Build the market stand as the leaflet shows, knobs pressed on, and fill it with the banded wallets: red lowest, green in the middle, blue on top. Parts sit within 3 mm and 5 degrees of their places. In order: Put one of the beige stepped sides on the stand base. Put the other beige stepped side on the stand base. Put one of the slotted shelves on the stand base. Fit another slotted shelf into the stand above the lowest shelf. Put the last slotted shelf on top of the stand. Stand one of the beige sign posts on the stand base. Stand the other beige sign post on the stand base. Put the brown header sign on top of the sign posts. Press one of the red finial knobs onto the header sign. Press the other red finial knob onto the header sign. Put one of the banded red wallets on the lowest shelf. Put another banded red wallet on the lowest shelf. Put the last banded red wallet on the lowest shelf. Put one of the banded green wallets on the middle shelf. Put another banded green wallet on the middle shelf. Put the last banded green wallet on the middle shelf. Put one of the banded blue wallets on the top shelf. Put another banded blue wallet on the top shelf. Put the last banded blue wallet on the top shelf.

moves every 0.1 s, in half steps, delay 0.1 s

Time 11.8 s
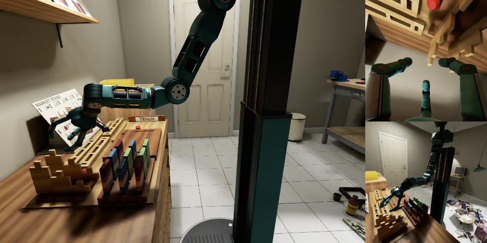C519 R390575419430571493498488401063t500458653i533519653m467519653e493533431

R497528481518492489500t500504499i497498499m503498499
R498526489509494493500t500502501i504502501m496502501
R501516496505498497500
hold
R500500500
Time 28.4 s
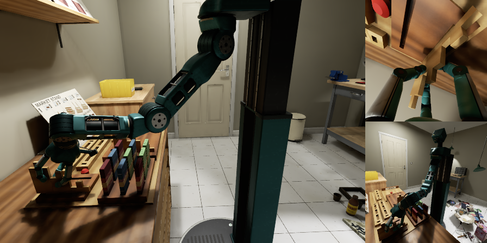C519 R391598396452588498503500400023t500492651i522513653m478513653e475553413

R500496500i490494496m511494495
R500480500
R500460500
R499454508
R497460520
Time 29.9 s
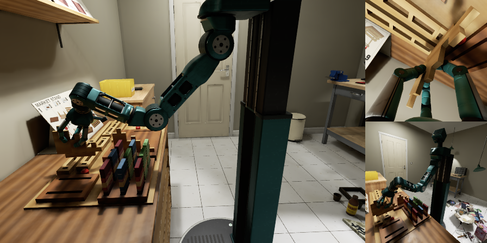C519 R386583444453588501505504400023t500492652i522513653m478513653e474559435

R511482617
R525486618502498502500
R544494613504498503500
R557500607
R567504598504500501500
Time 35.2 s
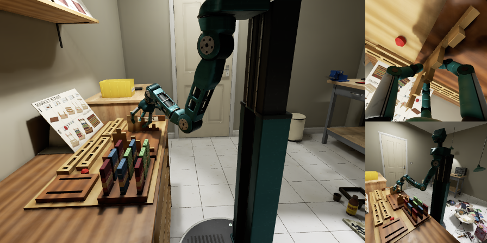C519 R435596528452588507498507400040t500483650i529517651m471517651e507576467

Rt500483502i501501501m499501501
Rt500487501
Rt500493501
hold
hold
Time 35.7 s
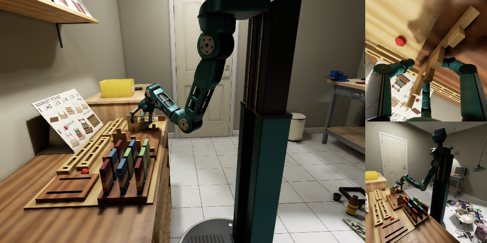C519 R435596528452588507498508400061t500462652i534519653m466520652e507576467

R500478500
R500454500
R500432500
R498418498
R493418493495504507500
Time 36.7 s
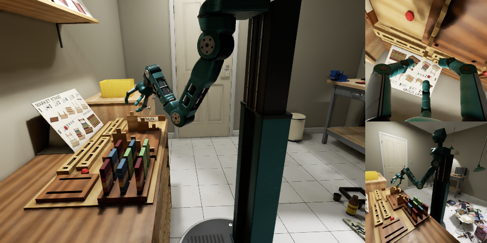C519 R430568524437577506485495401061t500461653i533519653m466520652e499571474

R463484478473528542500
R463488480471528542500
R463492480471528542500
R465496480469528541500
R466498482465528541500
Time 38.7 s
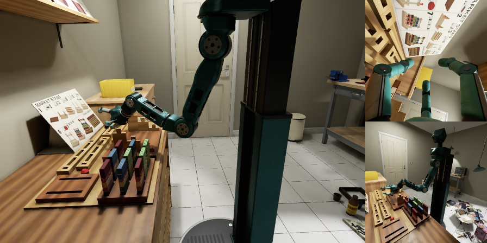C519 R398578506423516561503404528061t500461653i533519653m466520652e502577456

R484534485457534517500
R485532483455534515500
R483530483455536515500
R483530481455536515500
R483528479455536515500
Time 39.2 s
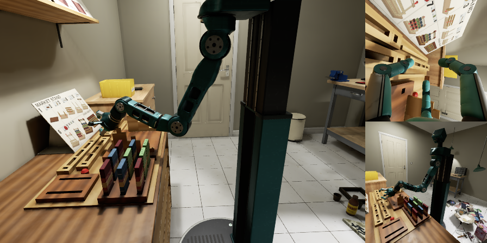C519 R394588502442534574531425558061t500461653i533519653m466520652e496574455

R486526477455536513500
R484522475455536513500
R484522473456536511500
R483518471456536511500
R483514469454536511500
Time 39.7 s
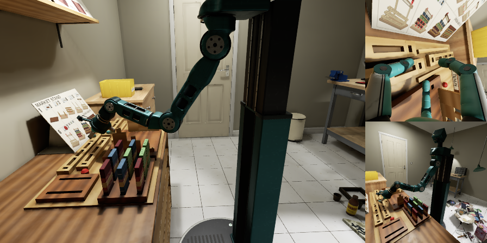C519 R390595496462559572561457567061t500461653i533519653m466520652e487570454

R481510468454536511500
R479508466454536511500
R480504462454536511500
R478500462454536511500
R474498459454536509500
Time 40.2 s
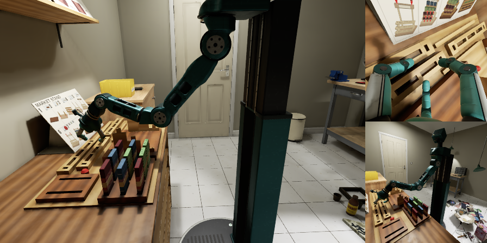C519 R385598486477583551584491553061t500461653i533519653m466520652e478563455

R472496459454534507500
R471494457454534507500
R470494459454534509500
R472496461458530507500
R473500467463524506500
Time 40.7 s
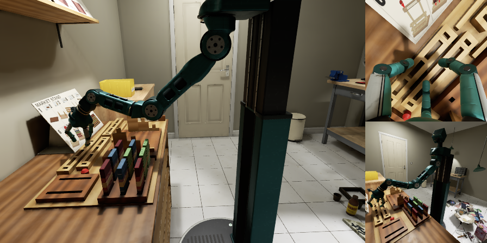C519 R378597474482597519597513522061t500461653i533519653m466520652e470556456

R476506474469520505500
R481516481475516504500
R488524488486510502500
R495526493494504501500
R499516496498502502500
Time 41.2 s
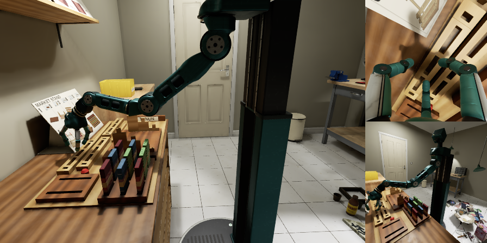C519 R373601467481598500598519504061t500461653i533519653m466520652e466551457

hold
R500500500
hold
Rt500510500i491495500m509495500
Rt500511500
Ri492495500m508495500
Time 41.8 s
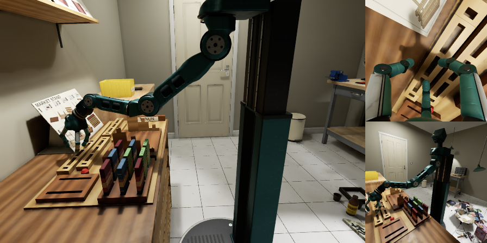C519 R373603467481598499598519503057t500464653i532518653m468518653e466552457

hold
Rt500501500
hold
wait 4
R500516500
R498530500
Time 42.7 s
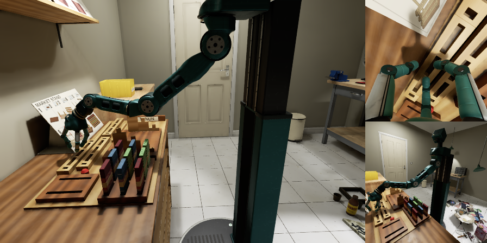C519 R373603467481598499598519503038t500472653i524514653m476514652e466552457

R500530500
R498520502
R488512500
R478504498
R472500497
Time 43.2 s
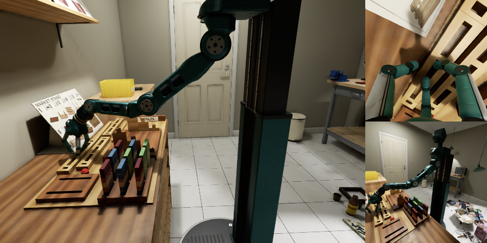C519 R372609467481598500598519503039t500472653i524514653m476514652e465550457

R474498500
R484486499m501499500
R498474500i500500499
R504472501
R504476501
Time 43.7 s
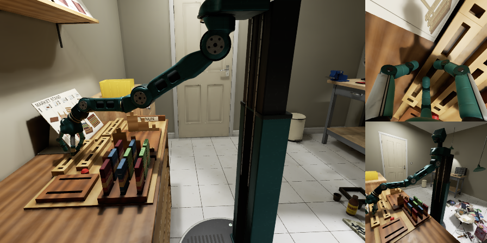C519 R367606467481598499598519503038t500472653i524514652m477514653e460543457

Ri500500501
R500496500i500500501m499500500
hold
hold
R506492499499500494500t500498500i502501500m498501500
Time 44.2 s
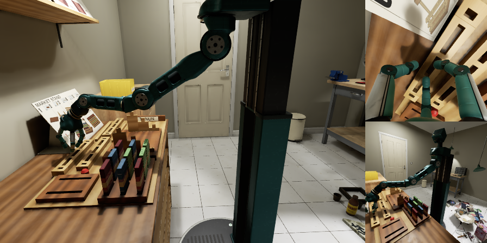C519 R367603467481598499598519503038t500472653i524514653m477514652e461545457

R512484498500500486500t500492500i507504500m493504500
R518476499501498480500t500487500i512507500m488507500
R520476499500498478500t500484500i514508500m485508500
R518478501499500482500t500483500i515509500m485509500
R514482502500500486500t500488500i512507500m488507500
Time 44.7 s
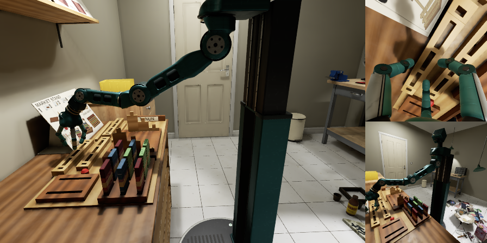C519 R371599467493600499600507504064t500459653i534520653m465520653e458540458

R508488501502500490500m493504500
hold
hold
hold
R500502500
R500510500e502512500
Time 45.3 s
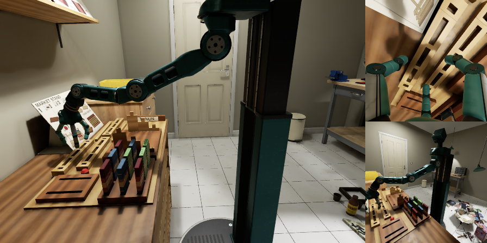C519 R373596467501600500600499504089t500447653i546527653m454526653e456536458

R500524500e502528500
R500536500e502538500
R500534500e500536500
R500522500e500524500
R500506500e500508500
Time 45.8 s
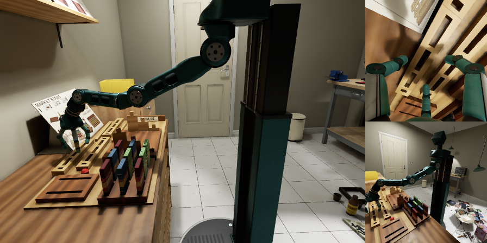C519 R373603467501600500600499504089t500447653i546527653m454526653e456543458

hold
hold
hold
hold
R500522500
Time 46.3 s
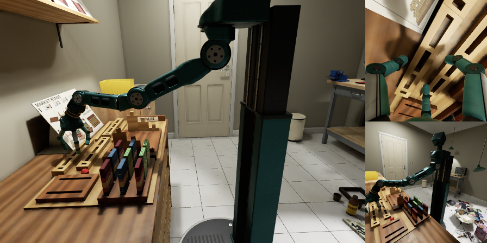C519 R373603467501600500600499504089t500447653i546527653m454526653e456544458

R500542500
R500542500
R500532500
R500520500
hold
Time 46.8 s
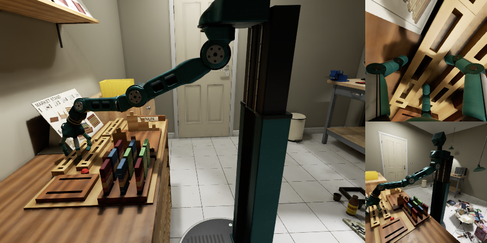C519 R374612467501600500600499504089t500447653i546527653m454526653e455542458

hold
hold
Rt500512500i491495500m509495500
Rt500516501i487493500m512493500
Rt500516501i487493500m512493500
Rt500515500
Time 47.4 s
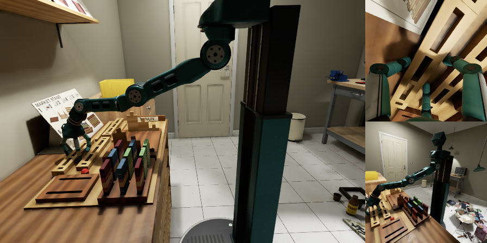C519 R373612467501600500600499504073t500457653i539523653m461523653e455541458

Rt500518498i490494498m509495499
Ri486492496m513492497
Ri485492496m515492496
hold
Ri485492496m515492496
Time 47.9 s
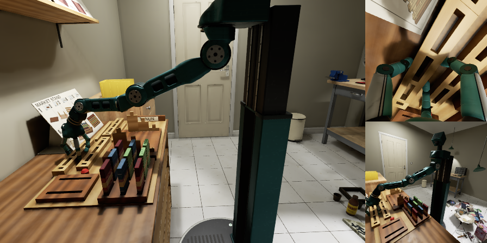C519 R373612467500600500600500504065t500459656i535520653m465520653e455541458

hold
hold
R500498500e504496501
R500486500e502486500
R500470500e502472500
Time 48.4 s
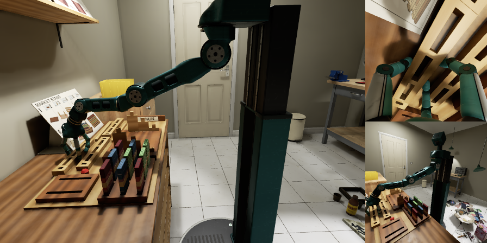C519 R374612467501600500600499504062t500458656i533519652m467519653e455541458

R500452500e502466500
R502446498e504466499
R500450498e502464500
R500458500e500462500
R500464500e500460500
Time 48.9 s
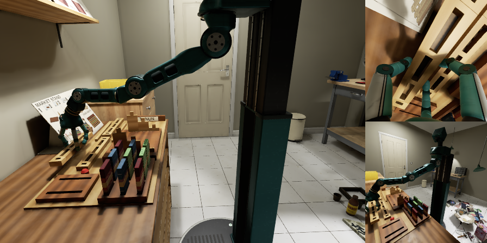C519 R373600467501600500600499504061t500458656i532519652m468519653e455533458

R500462500e500460500
R500458500e500462500
R500462500e500462500
R500474500e498456502
Re500470502
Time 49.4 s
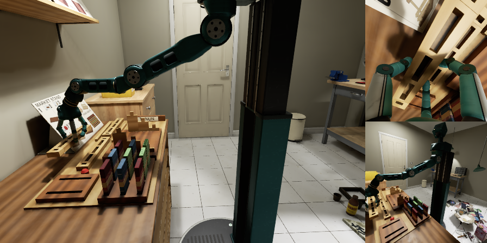C519 R373590467501600500600499504061t500458656i532519652m468519653e455523458

hold
hold
hold
hold
R514490514498500502500
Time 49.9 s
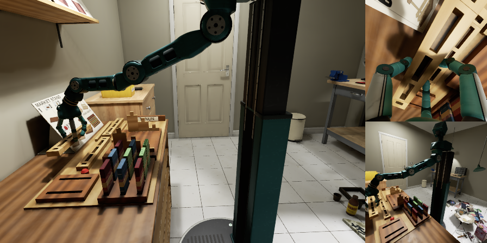C519 R373590467501600500600499504061t500458656i532519652m468519653e455519458

R530482529
R551474537498498502500
R564466539497498504500
R583462538497498504500
R595458536499498506500
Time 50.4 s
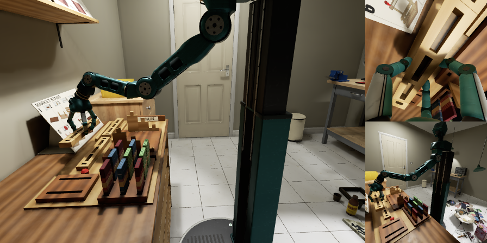C519 R385584475498600498600502505061t500458656i532519652m468518653e466535461

R602456533499498506500
R606456532499500506500
R606456532499500508500
R607458530498500510500
R609464528500498512500
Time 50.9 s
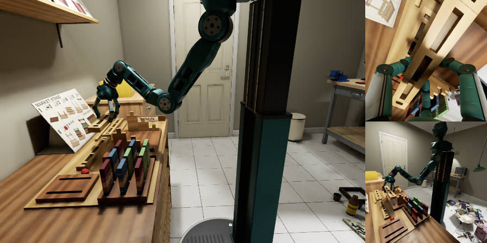C519 R412572484489599497599511505061t500458656i532519652m468518653e485552464

R609474528502498512500
R608494530503500509500
R607514530501502504500
R603534527
R597548526500502498500
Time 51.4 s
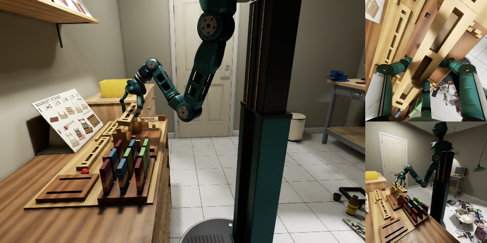C519 R441570491480598499598520506061t500458656i532519652m468518653e506561464

R586558520501504496500
R571560512501504496500
R550558506
R530554503498502498500
R514546500
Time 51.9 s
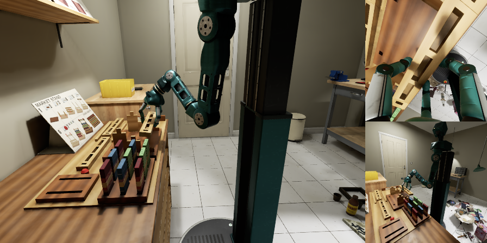C519 R460585495481598499598519503061t500458656i532519652m468518653e524566454

R504534501
R500518500
hold
hold
hold
R500500500
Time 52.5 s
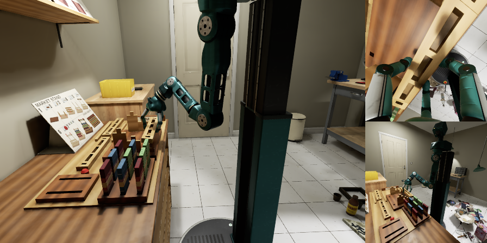C519 R461592495482598499598518503061t500458656i532519652m468518653e527567451

R500506500
R500510500
R500510500
R500510500
R498508498
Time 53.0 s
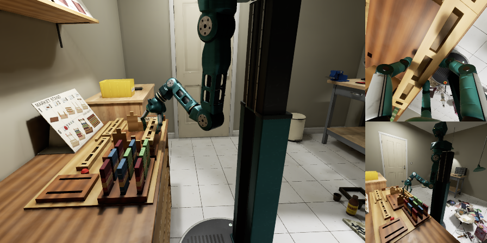C519 R461594495482598499598518503061t500458656i532519652m468518653e528567450

R496504499
R494500501500502498500
R496500501501502494500
R498502500501500492500
R498504500501500492500
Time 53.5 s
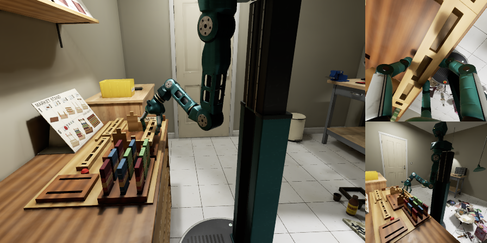C519 R460595495485599499599515502061t500458656i532518652m468518652e527567450

R498504500499500492500
R498502500499500492500
R498504500501500492500
R500506500501500492500
R500508500
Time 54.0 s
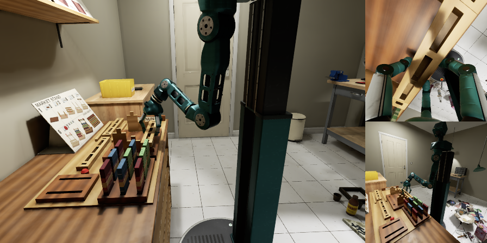C519 R460596495493600500600507502061t500457656i532518652m468518652e525566452

R500508498500500498500
R500510498
R500510500
R500510500
R500508500
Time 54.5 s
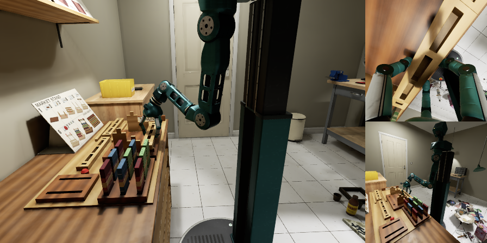C519 R460599495495600500600505502061t500457656i532518652m468518652e525566452

hold
R502500500
hold
Rt500514497i502501500m497502500
Rt500481499i513507501m487507501
Rt500478498i515508501m485508501
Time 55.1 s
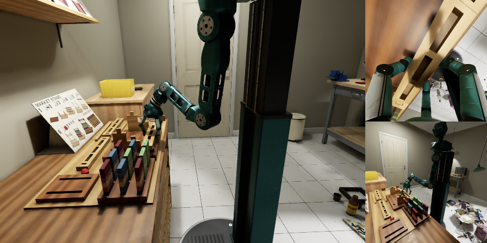C519 R460600495494600500600506502063t500457656i533519652m467519652e525567452

Rt500476499i515509501m485509501
Rt500491497i509505499m491505499
Rt500505498i502501499m498501499
Rt500510499m502499499
Rt500509500i498499500
